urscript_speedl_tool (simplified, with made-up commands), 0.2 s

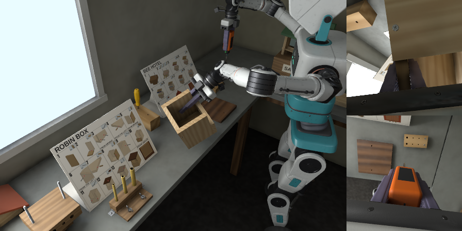R 303 654 1497, 0 100 0, 62 0 79, 42. L 24 745 1026, -71 69 -15, 45 29 -84, 18. Base. Camera 985, -1 61 79, 100 1 0

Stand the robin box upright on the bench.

right: speedl(in_tool([0.000, 0.000, 0.000, 0.00, 0.00, 0.00]), a=5)
right: rq_move(191)
left: speedl(in_tool([0.103, -0.085, 0.120, 0.15, -0.64, 0.54]), a=5)
left: rq_move(255)
set_base([0.000, 0.000, 0.00])
